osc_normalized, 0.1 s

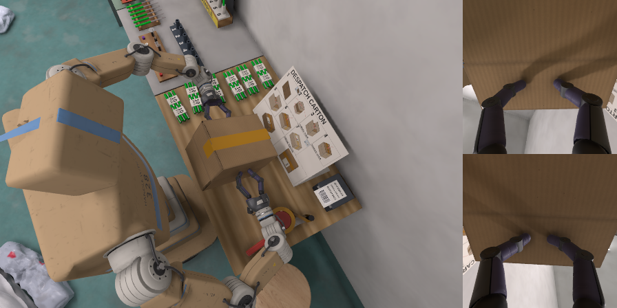R 411 -118 189, 10 99 -3, -89 10 44, 26, tips 0 -24 144, 0 19 144. L 435 107 190, -10 -99 -3, 89 -8 -44, 45, tips 0 31 146, 0 -31 147. Base. Camera 197 -317 1133, 20 29 -94, 87 -49 4

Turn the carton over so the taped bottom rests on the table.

[-0.004, -0.001, 0.024, 0.055, 0.159, -0.031, 0.37, 0.000, 0.000, 0.000, 0.000, 0.000, 0.000, -0.005, -0.001, 0.023, -0.025, 0.171, 0.033, 0.27, 0.000, 0.000, 0.000, 0.000, 0.000, 0.000, 0.000, 0.000, 0.000]
